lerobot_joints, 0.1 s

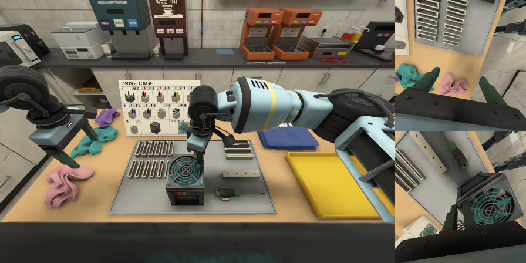R joints 100 17 -90 104 -92 90 -160, 393 -13 187, 1 0 -100, -92 39 0, 15. L joints 136 70 -121 122 -80 86 -42, 366 347 244, 0 1 -100, -100 1 0, 93. Torso joints 501. Base. Head 0 46. Camera 115 0 587, 69 0 -72, 0 -100 0
{"right_j1.pos": 100.1, "right_j2.pos": 16.8, "right_j3.pos": -90.0, "right_j4.pos": 103.9, "right_j5.pos": -91.8, "right_j6.pos": 89.7, "right_j7.pos": -160.1, "right_grip.pos": 13, "left_j1.pos": 136.5, "left_j2.pos": 69.7, "left_j3.pos": -121.4, "left_j4.pos": 121.9, "left_j5.pos": -79.5, "left_j6.pos": 86.1, "left_j7.pos": -42.0, "left_grip.pos": 85, "t1.pos": 501.5, "forward.pos": 0.0, "left.pos": 0.0, "turn_left.pos": 0.0, "pan.pos": 0.1, "tilt.pos": 46.0}

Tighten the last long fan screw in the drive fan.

{"right_j1.pos": 100.0, "right_j2.pos": 16.8, "right_j3.pos": -90.0, "right_j4.pos": 103.9, "right_j5.pos": -91.8, "right_j6.pos": 89.6, "right_j7.pos": -166.7, "right_grip.pos": 13, "left_j1.pos": 136.5, "left_j2.pos": 69.8, "left_j3.pos": -121.4, "left_j4.pos": 121.9, "left_j5.pos": -79.5, "left_j6.pos": 86.1, "left_j7.pos": -42.0, "left_grip.pos": 85, "t1.pos": 501.5, "forward.pos": 0.0, "left.pos": 0.0, "turn_left.pos": 0.0, "pan.pos": 0.2, "tilt.pos": 46.0}
